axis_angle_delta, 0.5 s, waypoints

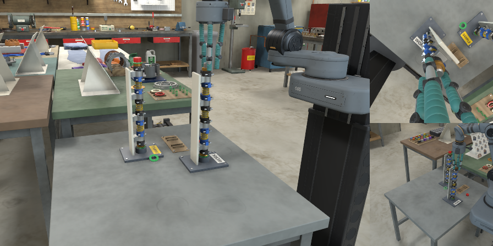R 444 -157 361, -1 0 -100, 99 -16 -1, 34. Base. Camera 1031 709 529, -47 -82 -34, -87 49 1

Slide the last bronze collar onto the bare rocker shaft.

position: 0.0 0.0 0.1; rotation: -0.33 0.95 0.02 0.2; gripper: 4.8
base: 0.0 -0.1 0.0
